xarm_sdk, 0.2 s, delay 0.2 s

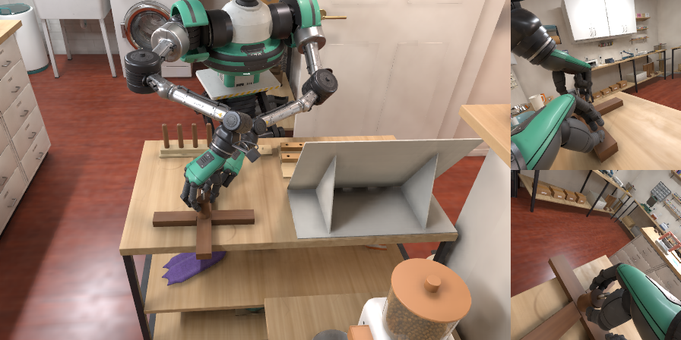R 594 -355 67, -1 0 -100, 13 -99 0, 28, tips 13 26 124, 24 69 125, 6 70 125, -10 43 56, -22 41 51. L 499 -322 38, 5 -62 -78, -76 49 -43, 4, tips 16 -38 124, 24 -57 125, 6 -57 125, -10 -40 66, -22 -39 59. Base. Camera 1337 -581 757, -71 35 -61, 42 91 3
right.set_servo_cartesian([593.9, -354.6, 67.4, 179.9, 0.7, 7.5])
right.set_gripper_position(249)
right.move_thumb(13.4, 26.4, 123.9)
right.move_index(24.4, 69.0, 125.4)
right.move_middle(6.4, 70.0, 125.2)
right.move_ring(-10.0, 42.7, 55.8)
right.move_little(-21.6, 41.4, 50.6)
left.set_servo_cartesian([498.8, -322.1, 37.7, -151.1, -26.7, -136.6])
left.set_gripper_position(39)
left.move_thumb(15.8, -37.5, 124.2)
left.move_index(24.0, -57.0, 125.2)
left.move_middle(6.1, -56.9, 125.4)
left.move_ring(-9.7, -40.3, 66.1)
left.move_little(-21.5, -39.1, 59.3)
base.move(0.0, 0.0, 0.0)

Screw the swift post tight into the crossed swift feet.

right.set_servo_cartesian([592.1, -354.6, 65.4, 180.7, 0.6, 57.1])
right.set_gripper_position(345)
right.move_thumb(14.4, 20.3, 124.0)
right.move_index(23.4, 73.4, 125.4)
right.move_middle(6.5, 74.2, 124.9)
right.move_ring(-10.0, 40.6, 63.5)
right.move_little(-21.8, 40.1, 56.8)
left.set_servo_cartesian([499.2, -322.1, 29.3, -151.7, -26.5, -136.2])
left.set_gripper_position(172)
left.move_thumb(9.9, -22.5, 126.2)
left.move_index(24.2, -56.5, 125.2)
left.move_middle(6.0, -57.1, 125.5)
left.move_ring(-9.7, -40.4, 66.2)
left.move_little(-21.2, -39.1, 59.7)
base.move(-0.1, 0.0, 0.0)
